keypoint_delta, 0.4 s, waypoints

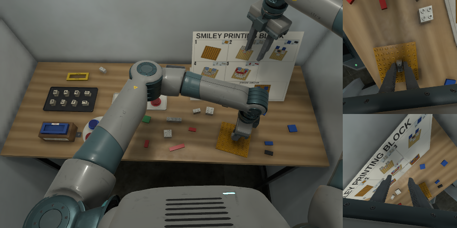R 288 621 583, 0 100 0, 56 0 -83, 50. L 241 848 352, 0 100 0, 31 0 95, 21. Base. Camera 878, -2 88 47, 100 3 0

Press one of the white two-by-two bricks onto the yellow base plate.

R500500500 L475457532500500501502500500 B500500500
